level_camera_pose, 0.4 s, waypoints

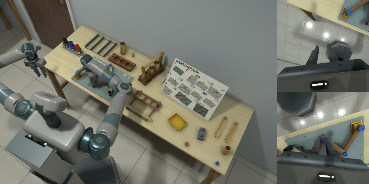R -352 1470 1066, 0 100 0, -52 0 86, 23. L -687 1331 1031, -1 100 0, 100 1 -10, 36. Base. Camera 1534, 0 83 55, 100 0 0
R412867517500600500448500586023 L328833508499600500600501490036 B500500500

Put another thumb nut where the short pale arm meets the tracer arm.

R412868517499600500484499599038
